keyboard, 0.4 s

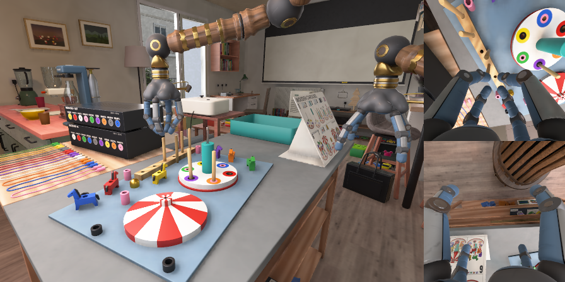R 517 215 682, 0 100 0, -100 0 -3, 195, tips 0 -110 179, 109 0 179, 0 109 179, -109 0 179. L -176 187 796, 1 100 -1, 99 -1 -16, 28, tips 0 23 179, 24 0 179, 0 -24 179, -23 0 179. Base. Camera 346, 0 28 96, 100 0 0

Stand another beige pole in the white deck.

L> a10 f11 w12 x1
